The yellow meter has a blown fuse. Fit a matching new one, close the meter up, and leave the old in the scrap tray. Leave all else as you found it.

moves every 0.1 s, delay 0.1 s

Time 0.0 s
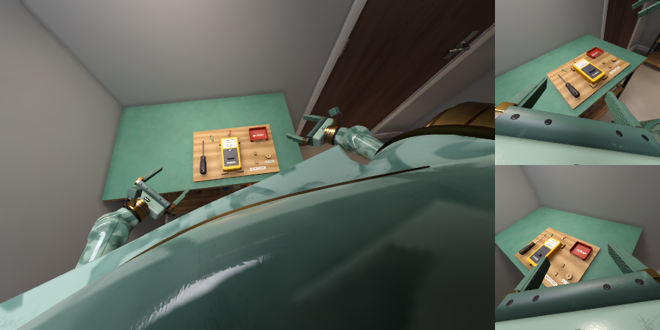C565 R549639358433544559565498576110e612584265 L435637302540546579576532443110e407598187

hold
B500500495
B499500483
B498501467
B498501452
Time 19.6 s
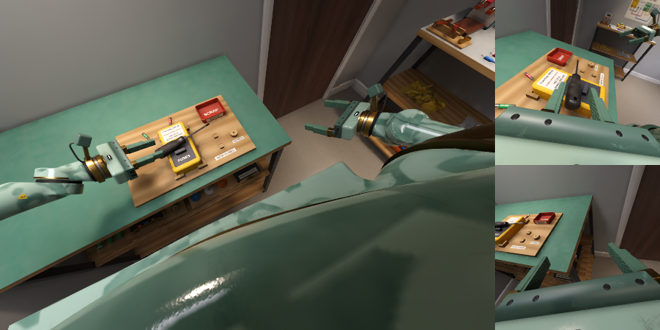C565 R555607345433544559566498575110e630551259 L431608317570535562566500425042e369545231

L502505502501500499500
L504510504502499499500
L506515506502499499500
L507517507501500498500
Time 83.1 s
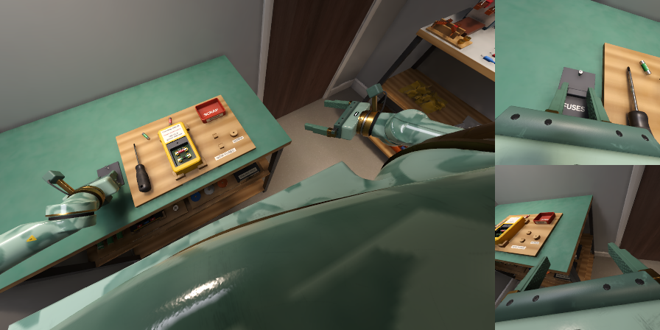C565 R555607345433544559566498575110e629551260 L381631302463564567587500549035e369558212

hold
L500503500500500500517
hold
hold
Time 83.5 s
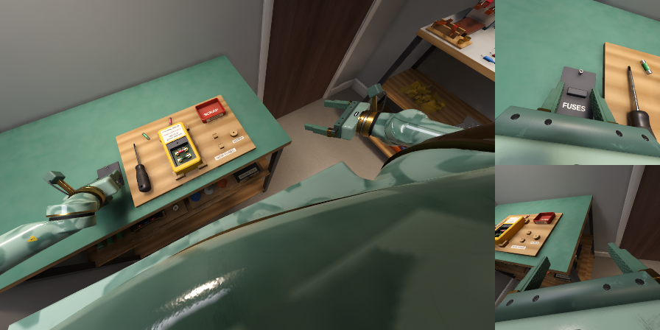C565 R555607345433544559566498575110e629551260 L381631302463564567587500549052e370559212

hold
R499499499501499500460 L501500499
R493496499503496499460 L501495499
R486492497507491499460e494520493 L501487500499501500500
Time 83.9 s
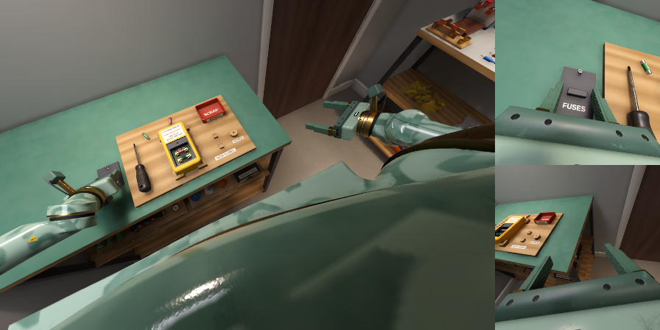C565 R554607345432544559565497576084e629551259 L381631302463564567587500549052e370559212

R477487494513484498460e487539485 L504478503500504500500
R469485492517479497460e485541493 L509475506501507500500
R461486490521474496500e485536508 L516478510501514499500
R458489489523471495500e486531519 L523484514501520499500
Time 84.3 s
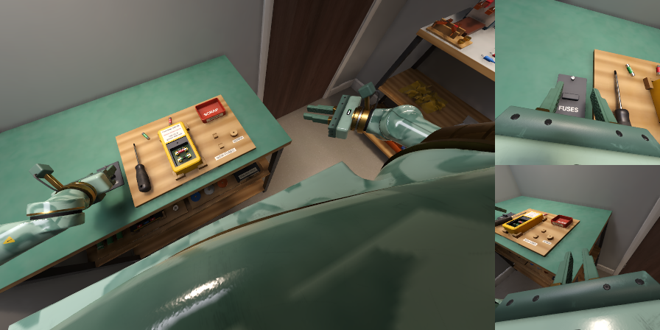C565 R542601342420536548542477588019e625564256 L384622304469564570591500541052e368555210

R459493489523470495500 L528488515502524500500
R460496487523469496500 L531489516502526500500
R461498487524469496500 L532490516502526499500
R462500487523470496500 L532491515502526499460
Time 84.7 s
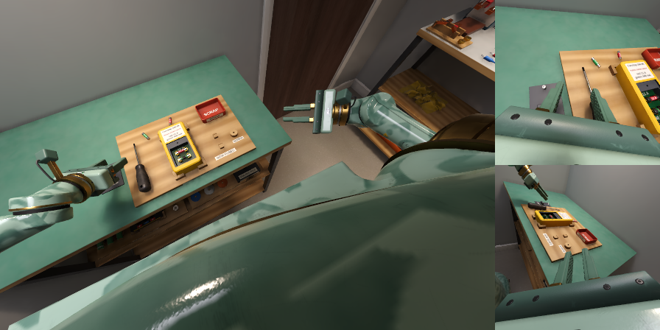C565 R524598337406530519499444583019e619576267 L396616311496563578600499506052e368550210

R463500487523470497500 L532493515501526499460
R464501487524470497500e477513543 L534494515501527499460
R465502487524470496500e472513543 L535498515502527499486
R467502487523470496500e468510543 L535501516502526499500
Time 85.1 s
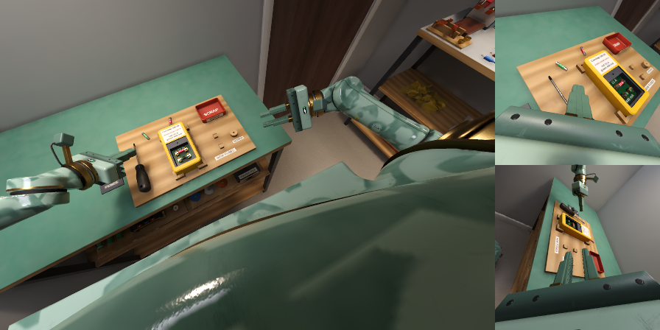C565 R507599332407533487465421550019e611581285 L411613317528561575594498467000e367545218

R467502488523469496500e464508543 L536503516502526499500
R468503489523470497500e459507541 L535504515502526500500
R468503490523470497500e456505538 L534505513501525500500
R469503490523470496500e454501537 L531504511501522499500
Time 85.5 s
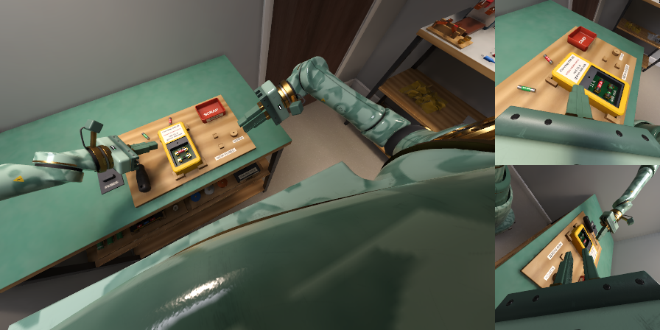C566 R492600326421547460449414498019e595586303 L426615324555558560574500433000e371537239

R470502491523471496500e452497534 L523502508501516499500
R469502492524470497500 L515501505501511500500
R470502493523471497500 L506500502500505500500
R469503493523470496500
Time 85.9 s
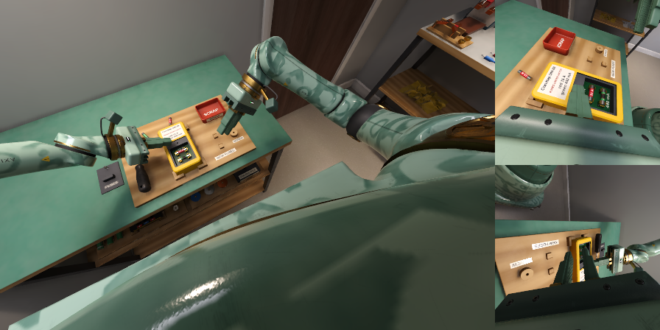C566 R478601323446567450458427447019e574585319 L435616327567557547557500418000e378534254

R469503494523470496500
R469502494523470496500e444484513
R470502495523471495500e445484507
R470504496523471495500 L501499499
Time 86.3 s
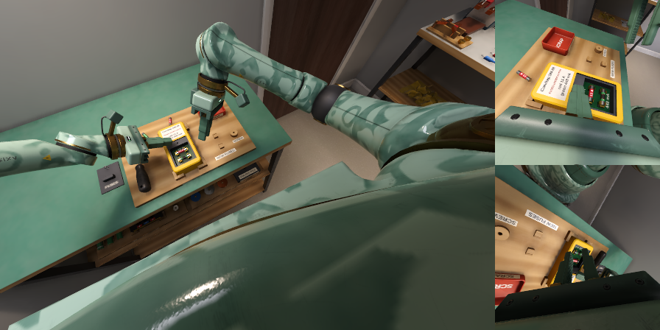C566 R465603320473587458488454412019e550579327 L435617327567557547557500418000e379534254

R469507497523471496500
R469510497523471496500
R472513497521473495500
R476513498518477496500
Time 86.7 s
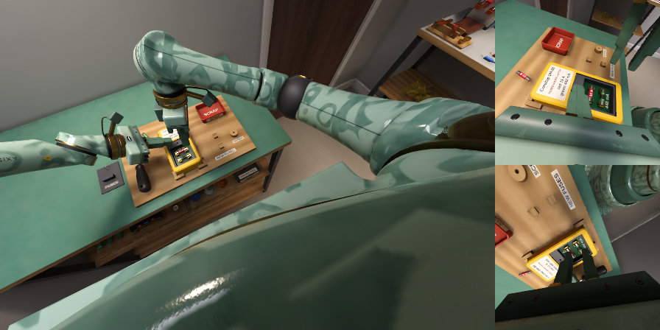C565 R451607319494598483528485405019e527572327 L435616327567557547557500418000e379534254

R482511498513484497500e475504484
R489508498508490499500e485505488
R495504499504495500500e494503494
hold
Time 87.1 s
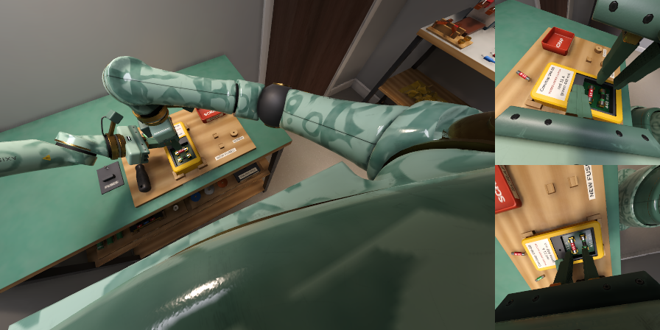C566 R444611319500600500548500413019e515572320 L436616327567557547557500418000e379534254

hold
R501501499 L500500500
R501504497 L500503500
R502507495 L500507499501500500500
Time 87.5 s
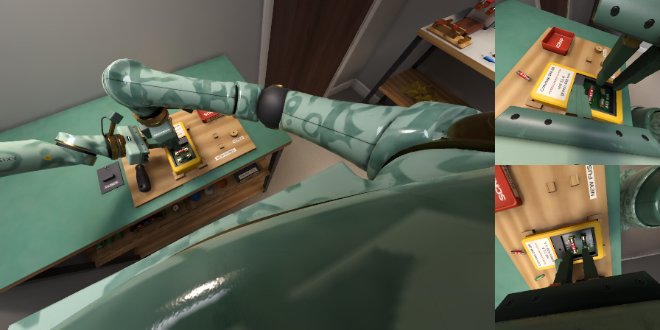C565 R444611318500600500549500413019e515572320 L435617327567557547557500418000e379534254

R504512493 L500508500
R505517491 L500508500
R503517492 L501506500
R502515495499501500500 L501505499e499507498
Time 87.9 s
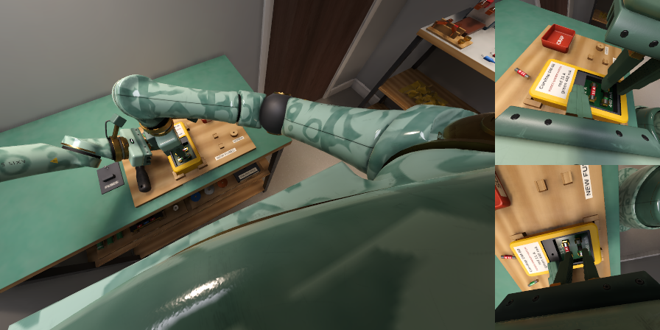C565 R446618315500600500548500413019e517576318 L435619328567557547557501418000e379537254

R501511498
R500508500 L499506499
hold
hold
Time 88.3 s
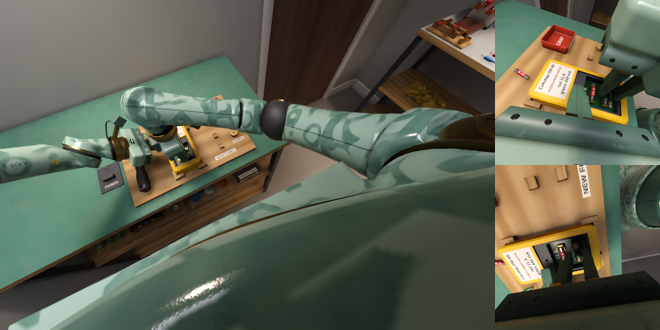C565 R446622315500600499548499412019e517579317 L435619328568556548557501418000e378539254

R500500500
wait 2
R500503500
R499506500
R499507500500499500500
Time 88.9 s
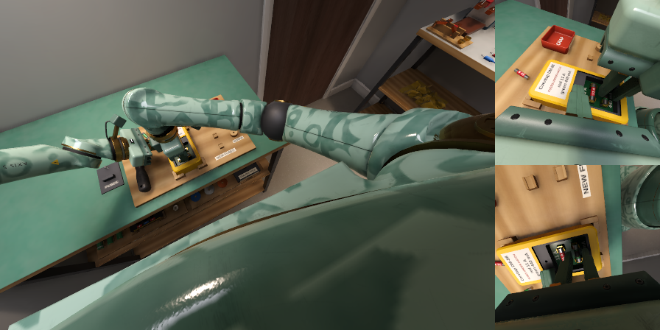C565 R446623315500600499548499412019e517579317 L435619328568556548557501418000e378539254

R500506501
R500504501
hold
hold
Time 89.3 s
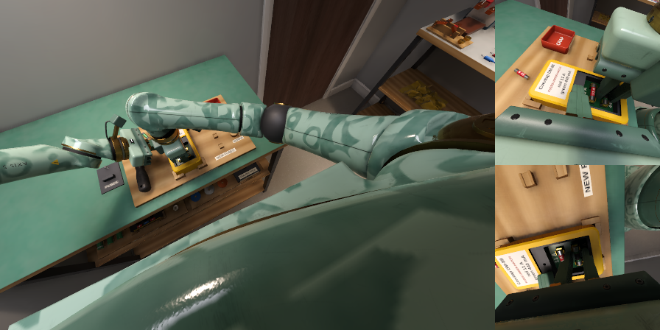C565 R446625315500600499549499413019e517580316 L435619328568556548557501418000e378539254

R500499500500500500481
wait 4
R500498500
R500497500
R500494500
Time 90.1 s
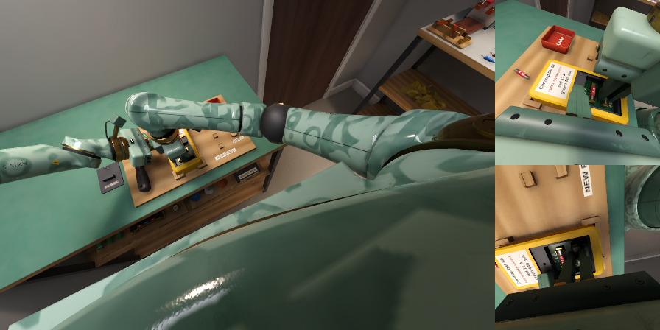C565 R446625315500600499549499413009e518580315 L435619328568556548557501418000e378539254

R500492500
R500494500
R500497500500500500500
hold
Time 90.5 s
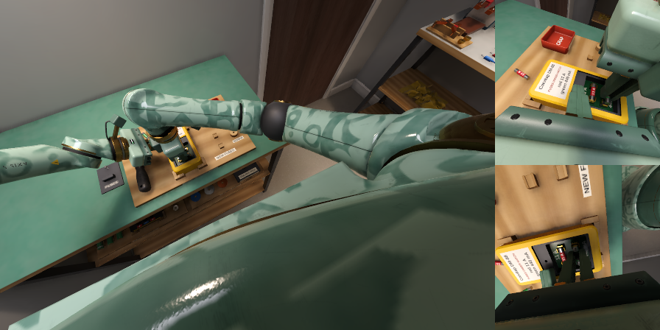C565 R446623315500600499549499413009e517579316 L435619328568556548557501418000e378539254

hold
hold
Le500504499
Le497510493
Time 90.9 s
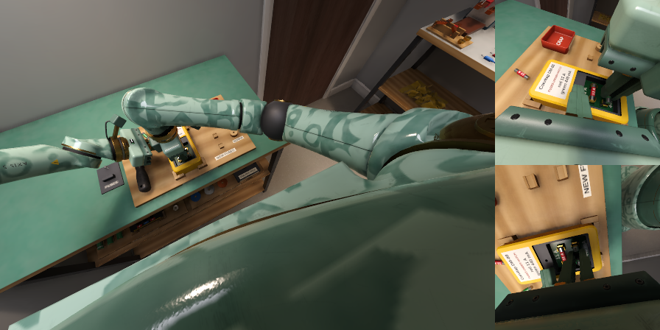C565 R446622315500600499549500413009e517579317 L435619328568556548557501418000e378539254

Le496514491
Le497515492
Le497515491
Le497516490
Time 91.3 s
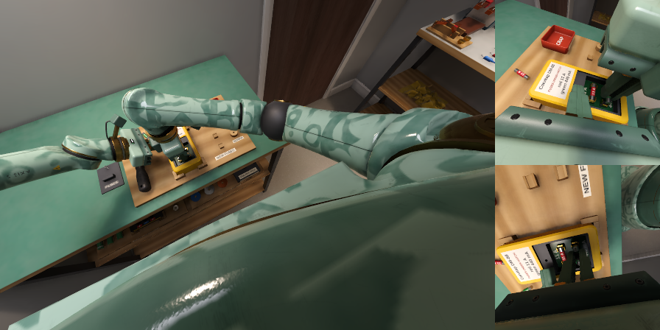C565 R446622315500600499549500413009e517579317 L435619328568556548557501418000e377543250

Le498516490
Le499517490
Le500518490
Le500519490
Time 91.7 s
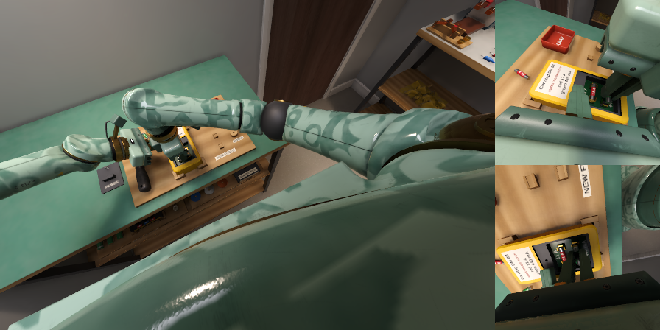C565 R446622315500600499549500413009e517579317 L435619328568556548557501418000e375550245

Le501520490
Le502521489
Le504522489
Le505524489
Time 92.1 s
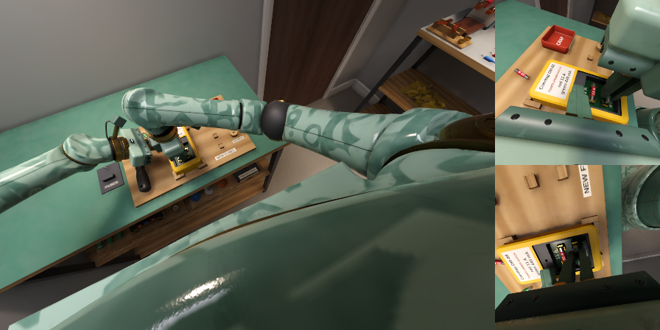C565 R446622315500600499549500413009e517579317 L436619328568556548557501418000e375558240

Le507525489
Le508526489
R500499501 Le510526490
R501496502 L500505499e508518493
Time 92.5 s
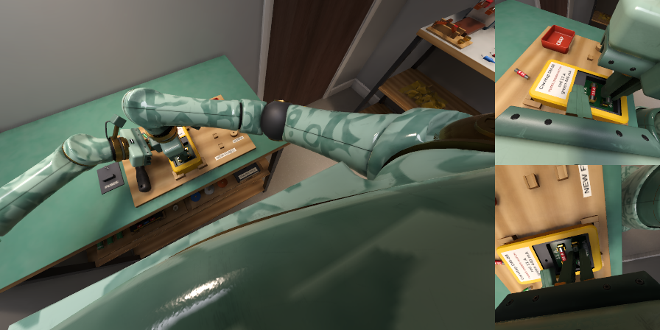C565 R446622315500600499549500413009e517579317 L435619328568556548557501418000e378568235

R501492504 L500503499e504508497
R504491513 L500500499e501502499
R508490525 L500496500499499501500
R512493539e510496509 L500492501
